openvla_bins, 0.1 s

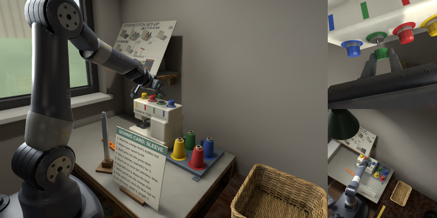R -15 -74 915, 49 38 78, -77 -23 59, 29. Base. Camera 520, 4 -94 -33

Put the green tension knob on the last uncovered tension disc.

128 128 128 128 128 128 52 128 128 128
